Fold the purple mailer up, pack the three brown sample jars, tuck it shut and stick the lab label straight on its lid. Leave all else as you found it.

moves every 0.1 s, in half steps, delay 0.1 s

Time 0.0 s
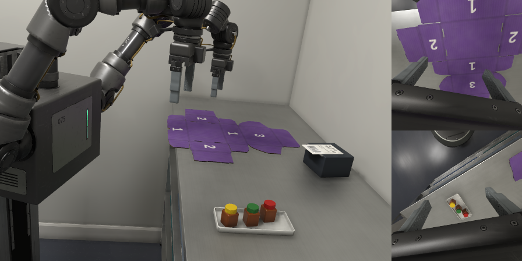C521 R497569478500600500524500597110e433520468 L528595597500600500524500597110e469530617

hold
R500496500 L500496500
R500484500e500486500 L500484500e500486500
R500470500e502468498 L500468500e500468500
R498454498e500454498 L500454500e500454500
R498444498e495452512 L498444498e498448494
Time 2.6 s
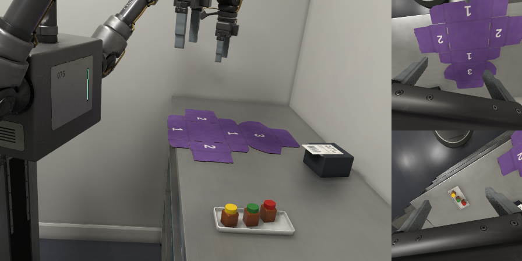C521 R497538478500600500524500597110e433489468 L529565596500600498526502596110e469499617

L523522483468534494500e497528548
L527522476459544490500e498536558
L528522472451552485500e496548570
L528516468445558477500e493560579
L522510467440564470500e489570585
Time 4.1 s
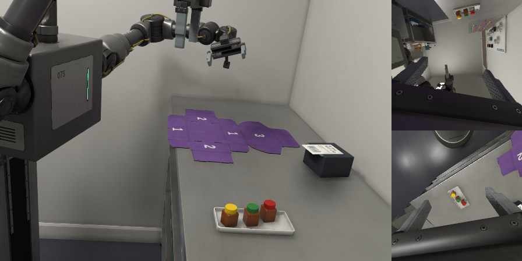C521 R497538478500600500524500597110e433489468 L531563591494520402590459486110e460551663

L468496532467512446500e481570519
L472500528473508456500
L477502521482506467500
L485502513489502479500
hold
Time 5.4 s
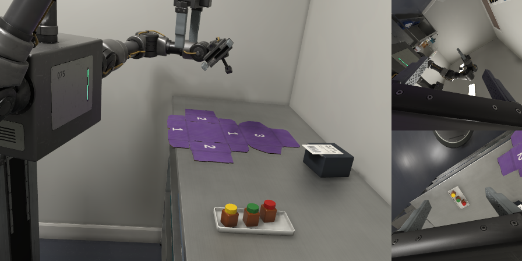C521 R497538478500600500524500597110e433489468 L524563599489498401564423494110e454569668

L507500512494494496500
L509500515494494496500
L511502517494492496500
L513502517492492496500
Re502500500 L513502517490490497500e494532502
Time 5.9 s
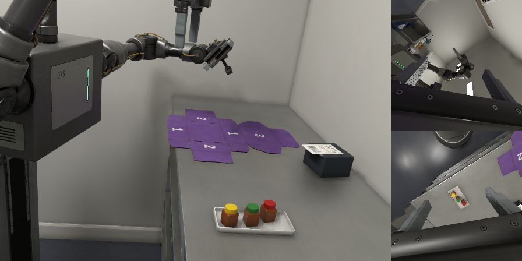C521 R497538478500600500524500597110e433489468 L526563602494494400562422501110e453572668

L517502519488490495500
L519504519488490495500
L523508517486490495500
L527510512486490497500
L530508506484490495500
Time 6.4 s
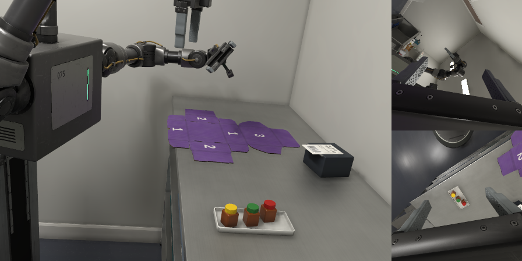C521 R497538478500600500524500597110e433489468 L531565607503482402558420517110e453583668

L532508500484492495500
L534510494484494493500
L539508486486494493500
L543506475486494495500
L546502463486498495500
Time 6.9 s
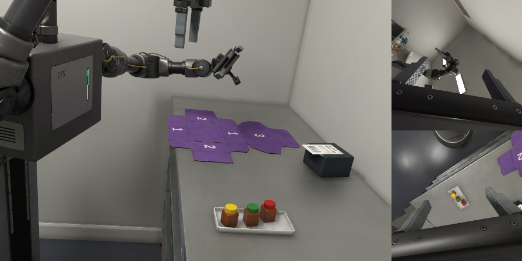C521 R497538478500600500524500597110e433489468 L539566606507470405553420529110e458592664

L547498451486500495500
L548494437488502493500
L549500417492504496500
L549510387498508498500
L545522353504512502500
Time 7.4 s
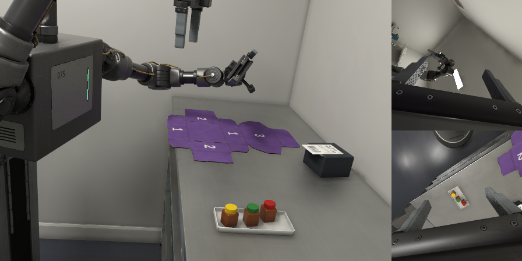C521 R497538478500600500524500597110e433489468 L551566590504460408550422536110e471600655

L535532324512514503500
L520538306520518503500
L502540300528520498500
L484542303536520492500e581460419
L468544310541520487500e577448417
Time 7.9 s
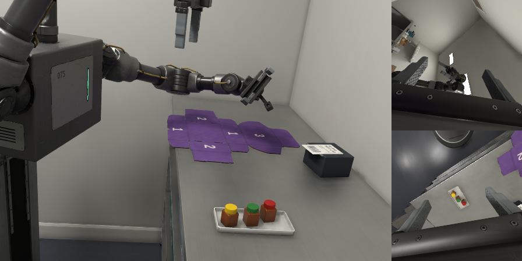C521 R497538478500600500524500597110e433489468 L556574546489473404554418517110e492598638

L457548324547520481500
L450552345551522477500
L448558367552522471500
L450562395554520467500
L455564423556518463500
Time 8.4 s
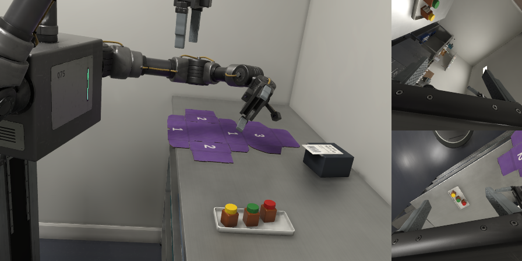C521 R497538478500600500524500597110e433489468 L545587507471515406537411474110e509582617

L465560450558516460500
L478556473556516459500
L490550497556516459500
L503544516554514459500
L514532533554510459500e489400445
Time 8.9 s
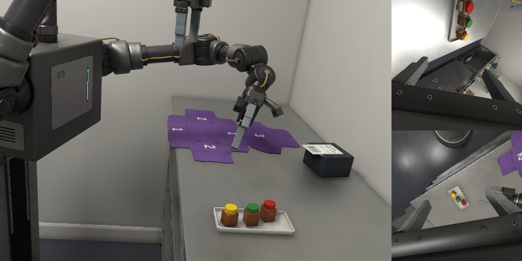C521 R497538478500600500524500597110e433489468 L539601499473565429501426432110e514558599

L523520545552510461500e481402449
L527506554548508463500e477408453
L530498558544506467500e475422457
L532490562542506469500e474430464
L532482560538504472500e474438466
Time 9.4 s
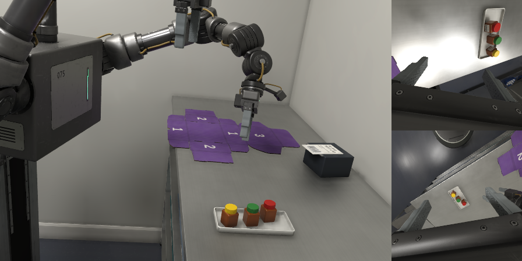C521 R497538478500600500524500597110e433489468 L545604511494592462477462410110e510536588

L529476556534502474500e474446472
L525476551529502478500e474452476
L519476543523502483500
L516478537519500487500
L512484527515500491500
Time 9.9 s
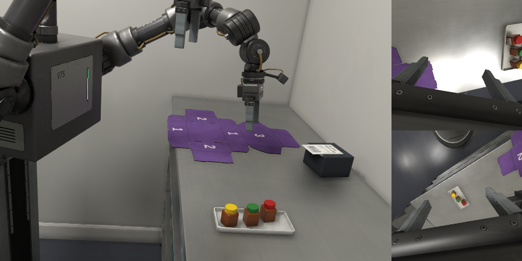C521 R497538478500600500524500597110e433489468 L552598524513598486470491405110e504523582

L509488517510500493500
hold
hold
hold
B500500499
B500500495
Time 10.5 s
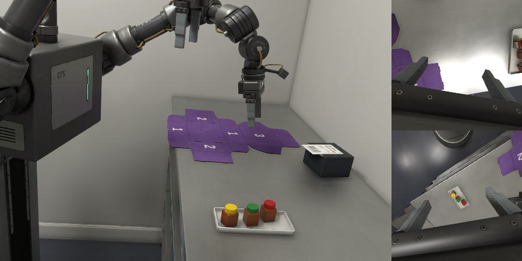C521 R497538478500600500524500597110e433489468 L553596527516598492470497405110e502520580

B500500487
B500500477
B500500468
B500500460
R498500496 L500500496 B500500453
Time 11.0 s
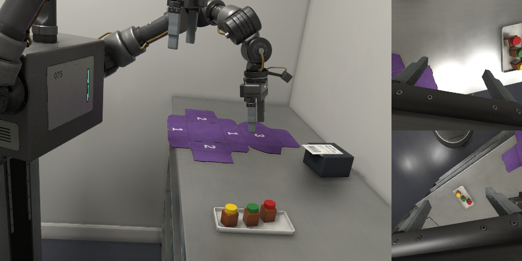C521 R493538471500600500531500595110e430489466 L554596515516598491464497407110e505520573

B500500446
B500500439
L498498498 B500500433
B500500427
R498500498 L498498498 B500500423
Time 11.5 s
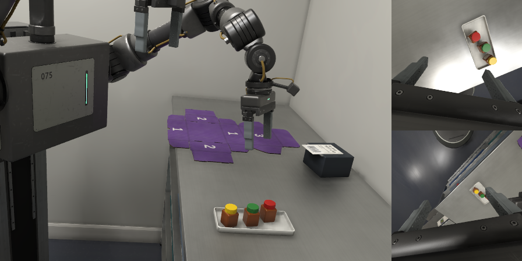C521 R481538450500600500550500586110e419489459 L549596480513598488445497417110e514520549

L498500498 B500500418
B500500416
B500500414
B500500413
B500500413
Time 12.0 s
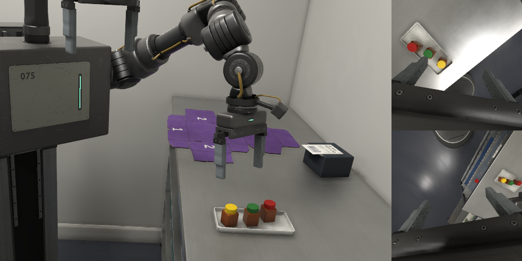C521 R456538426500600501574500568110e400489453 L530597435509598484423497437110e517520512

B500500414
B500500416
B500500417
B500500421
B500500426
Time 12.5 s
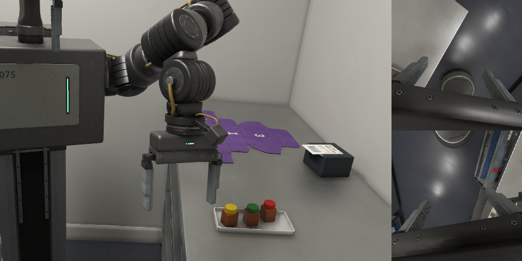C521 R422538410500600501592500540110e375489454 L495597393504598482406497466110e506520467

B500500431
B500500437
B500500444
L502500502 B500500451
B500500459
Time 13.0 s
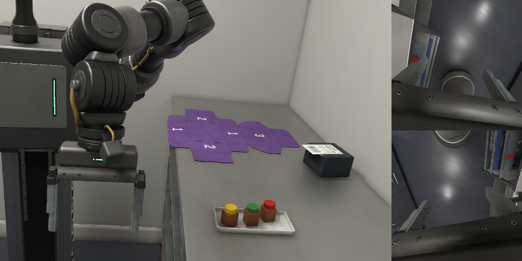C521 R398538405500600500598500520110e363489458 L467596375500598482401497486110e494520446

B500500466
L502498502 B500500475
R502500500 B500500483
R504500500 L504500502
B494500498
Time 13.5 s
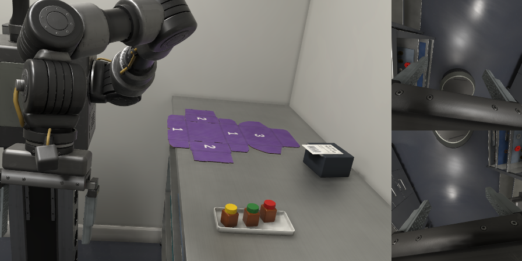C521 R387538405500600500599500510110e356489461 L452596368498598482400497495110e485520435

B483500500
B469500500
R497494514 B456500500
B445500499
B438500499
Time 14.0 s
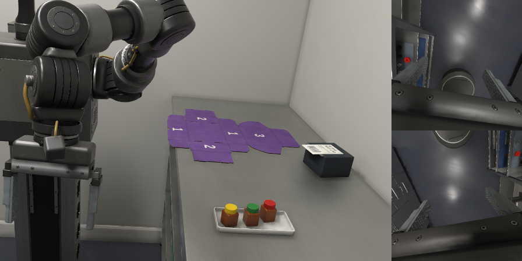C521 R386538418500600501599500510110e356489473 L451597382498598482400497495110e484520446

B436500499
B437500499
B442500499
L500500498 B451500499
B463500499
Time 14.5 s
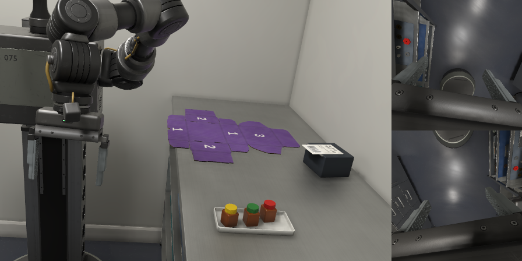C521 R383538451500600500600500510110e352489504 L447596414498598482400497496110e481520478

B476500499
B490500500
L502506492502500500500 B499500504
B501500510
B501500517
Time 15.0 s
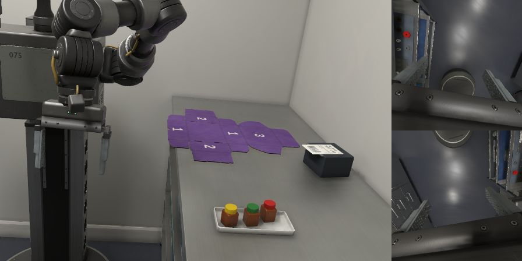C521 R382538459500600500599500510110e351489515 L447596422498598482400497495110e479520489

B500500525
R502496508 B500500531
L502498502 B499500538
B500500543
R502502498 L502502500 B500500549
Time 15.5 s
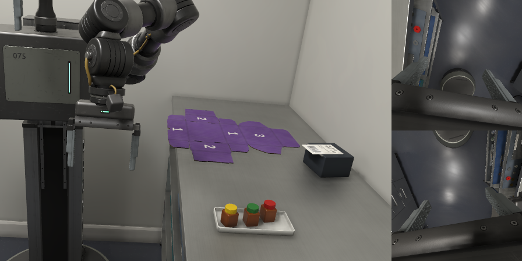C521 R394538460500600500598500521110e357489513 L463596430500598482401497485110e487520497

L502500502 B500500554
B500500561
B500500566
R502498502 B500500570
B500500573
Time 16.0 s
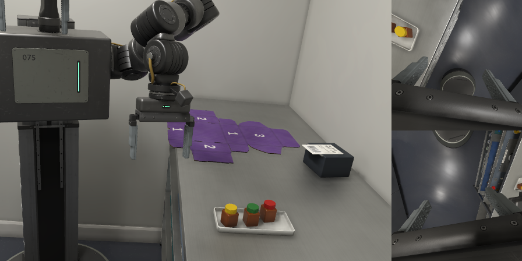C521 R418538464500600500591500541110e370489508 L492596450504598482407497464110e500520520

L500500502 B500500577
B500500581
L500498502500498500500 B500500583
L500498502 B500500586
R500500502 B500500588
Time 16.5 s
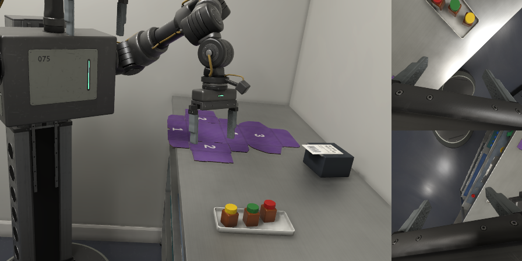C521 R448538478500600500576500565110e389489507 L523596485509598484421497439110e511520554

B500500588
B500500589
B500500588
B500500588
B500500587
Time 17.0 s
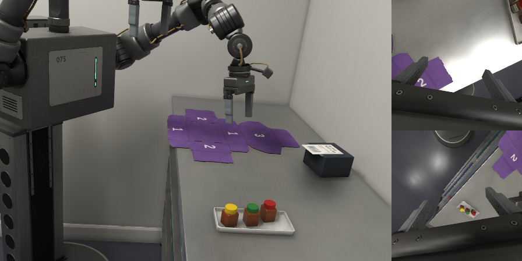C521 R475538503500600500551500586110e409489511 L543597533513598488445497417110e510520595

B500500586
B500500583
B500500582
B500500578
B500500574
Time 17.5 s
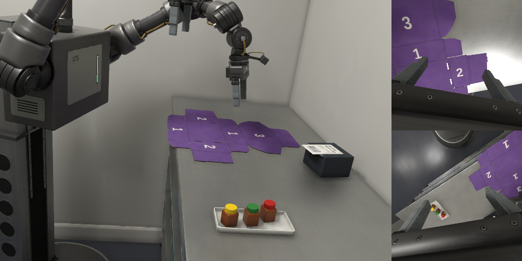C521 R492538534500600500523500597110e427489522 L548597583516598492472497404110e498520632

B500500570
B500500566
L500500498 B500500560
B500500554
R500500496 B500500549
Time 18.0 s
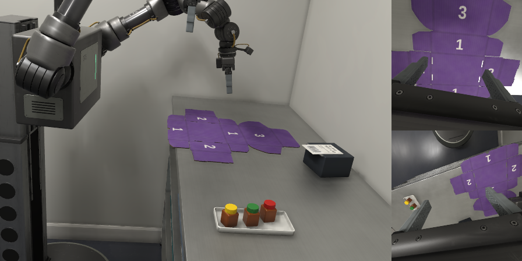C521 R498538560500600500499500600110e438489534 L541597621517598496496497400110e480520658

L500498496 B500500543
B500500537
B500500530
L500500498 B500500524
L500500498500502500500 B500500518
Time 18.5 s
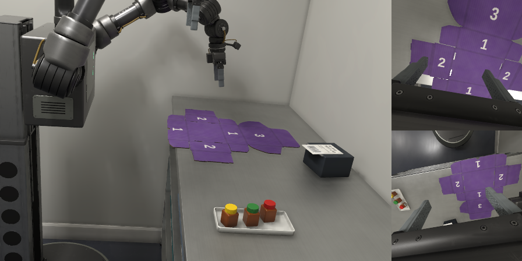C521 R499538576500600500486500599110e444489542 L533596642518598499510497400110e466520671

R500500496 L502500496 B500500510
hold
hold
hold
hold
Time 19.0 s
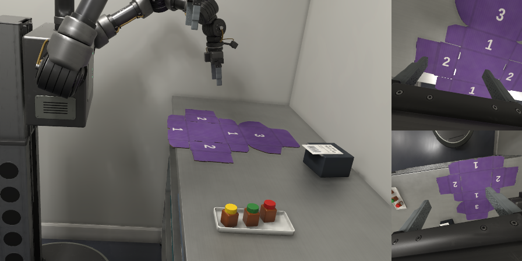C521 R499538578500600500483500599110e445489544 L531596645518598499511497401110e463520673

hold
R518534499500470500494e536500458 L513528509498502506483
R538568496500438500489e562502426 L527556518497504512467
R554592495502420500500e573510423 L539578522495504516500
R556592495502420500488 L543578519495504514463
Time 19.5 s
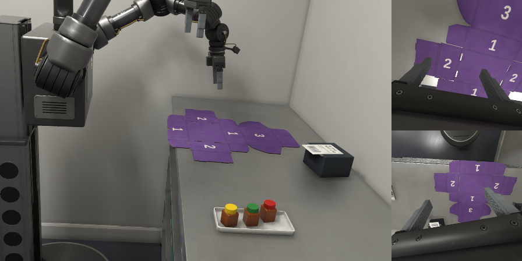C521 R503546578500600500459500591099e451489537 L534603648513599497510496401090e466524672

R550592499500418500500 L537578522495504514500
R544588501500418498495 L530574524495504512486e548574463
R544588499500418498500 L525576521497502510500e542576465
R550588495502420500494e560538490 L521580513498500506500e533572476
R552590495500420500500e566548496 L516578503e523562487
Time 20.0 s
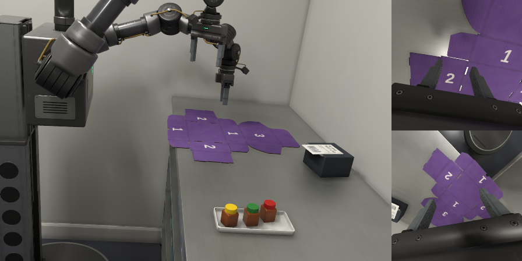C521 R515568577500600500410500543082e465495529 L542622653501600493508493401055e477541663

R552590495500420500496e566554496 L510566501e516556497
R548584497500420498500e558550498 L504540502500500500500
R548578497502420498495e556554499
R550570497502420496500e554556499
R554570495504418496496e554560499
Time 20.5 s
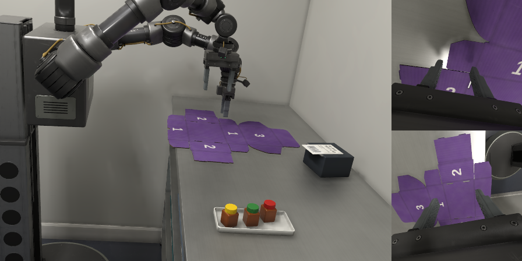C521 R529591576500600501404500471073e482510529 L544633653500600493508493401055e481552662

R556568495504418496500e550562499
R554568497504420498496e548564501
R554568497502418498500e542566505
R554568497502418496496e539564510
R554568497504418496500e533564514
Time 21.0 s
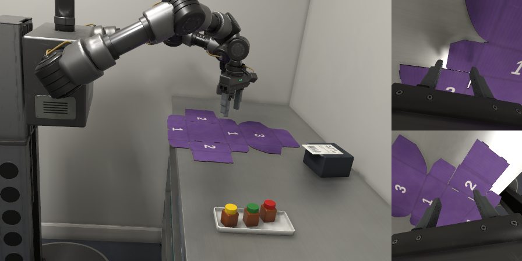C521 R541606575501600504440503420061e492523529 L544633653501600493508493401055e481551662

R550568497504422496497e531568514
R536572498502432498500e529570510
R520578499502444498497e526562502
R508582502502452498500e524558495
R502578500502460498500e519554491
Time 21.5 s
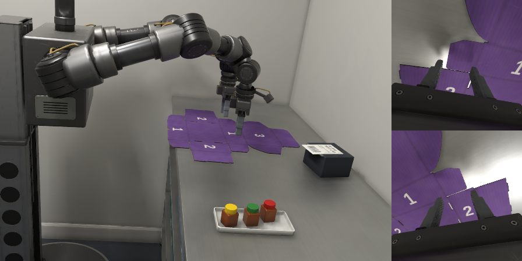C521 R550627575499600506497506400055e501542532 L544633653501600493508493401055e481552662

R500550500502476498500
hold
R500500500
hold
hold
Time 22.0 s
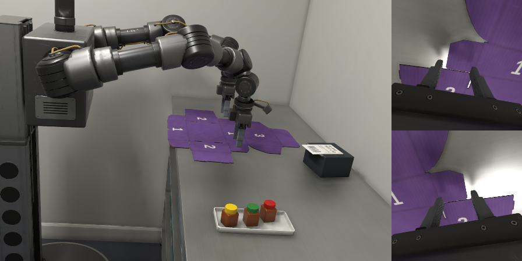C521 R550633574499600507508507401055e502546531 L544633653501600493508493401055e481552662

hold
R500520500 L500520498
R498538502 L500538498
R498546502 L500546498
R500536504 L502536498
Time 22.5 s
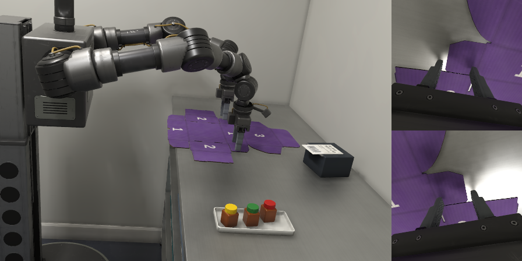C521 R550638575499600507507507401055e503549531 L544638653500600493508493401055e481554662

R500520502 L500520498
L500516498
hold
hold
R498508506 L502508492
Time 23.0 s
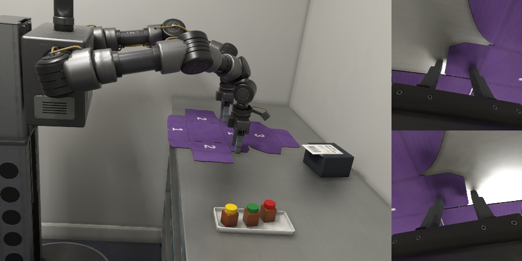C521 R550640575500600506508506400055e503551532 L544639653501600495508495400055e482556661

R499502512 L501502488
R497500516 L501502484
R499500516 L501500484
R498494508 L501496488496502500500
R500488506 L501490490
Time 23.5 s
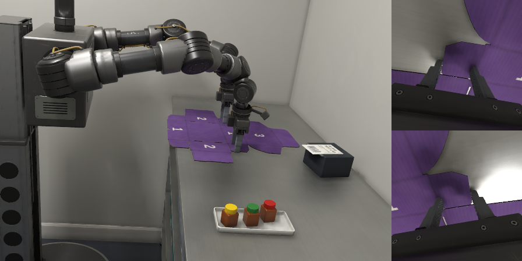C521 R550640577500600506507506400056e503551533 L544639651501600495508494400056e482556660

R498480506 L501480490
R499476510 L499474490
R497472512 L499472488
R497470514 L499472486
R497472514 L501474484
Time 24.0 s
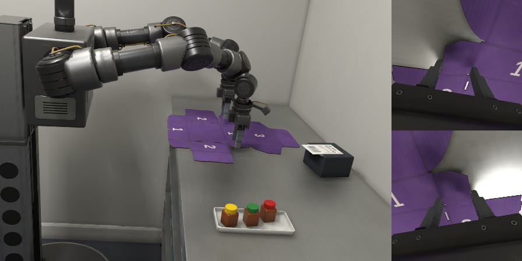C521 R550635577500600506507506400056e502548534 L545635650500600494507494400056e482553660

R499478512 L501478486
R500496500510500501500 L500494500490500499500
R501514484516500501500 L499514514482500497500
R503530480522500503500 L499532520478500497500
R501534488520500503500 L501536514480500499500
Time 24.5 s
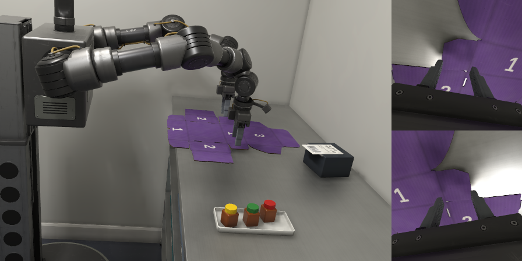C521 R550633577499599513507513401055e502547530 L544633651501599487507487401055e481552663

R500526502514500501500 L500526498
R499508512 L499508486494500498500
R497484518508500500500 L499482480492500498500
R495466518512500501500 L499466482488500499500
R496458526516500501500 L503458476484502499500
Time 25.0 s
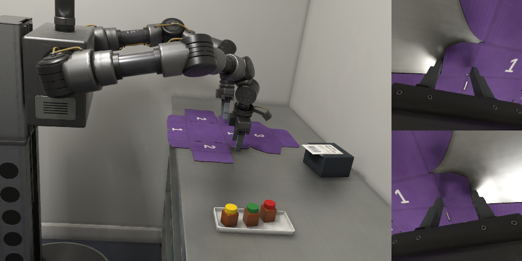C521 R550636577499597522507522403057e505551521 L544636650502597478508478403056e480555669

R496460532518498501500 L502460468482502499500
R494470540518498503500 L503470458482502499500
R497478546518500503500 L503480456482500499500
R497482552516500501500 L505482448482500499500
R495484554516500501490 L505484446484500499490
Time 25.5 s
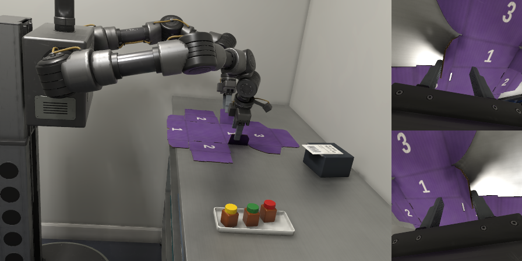C521 R549628586497594535507535407055e504549518 L545628642503594465507465407055e479553670

R495494554516500501500 L503492444484500499500
R495506550516500501485 L503506448484500499486
R497526544516500501500 L503526456484500499500
R496540540516500501500 L504540464484500499500
R498546526 L502546474490500499500
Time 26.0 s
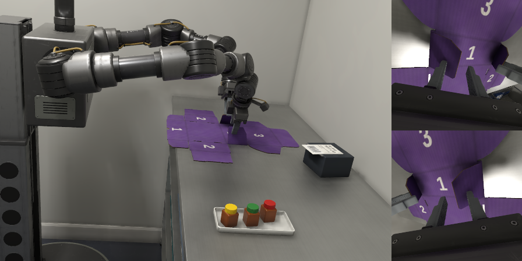C521 R548630598496588548507548413040e506556520 L546630629503588452506452413040e480558671

R499540516 L503540484
R500524506 L502522494
R500502496 L500502502502500500500
R498466474490500499500 L496466526510500501500
R495430446478500499506 L485430553520500503506
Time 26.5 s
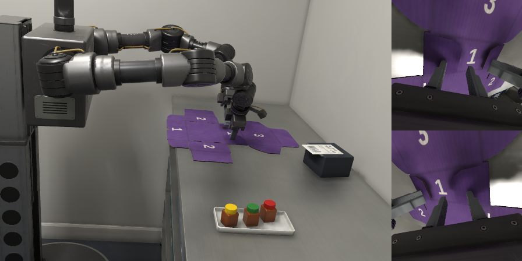C521 R548634600497587549507549413040e506560521 L546634627503587451506451413040e480562671

R469416426472500498500e480402475 L456414569528500500500
R435430420470500498507e477406457 L420432569530500502505
R407460425472500498500 L397462558528500502500
R394482434476500497503 L387486547524500503503
R387504447480500499500 L380506533520500503500
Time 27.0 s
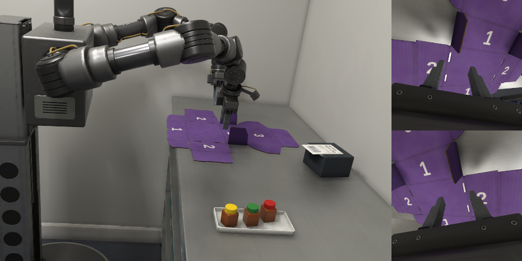C521 R532620582499596527507527404052e502539510 L528620643503596473507473404052e469544686

R383514453482500501500 L377514525516500503500
R379518459482500501500e491482477 L375518520516500503500e448490563
R381524461484500499503e493484490 L379524519516500503503e451478547
R404550468482500499500 L401550514518500503500e475490524
R434574476482500499500 L430572510516500503500e502516504
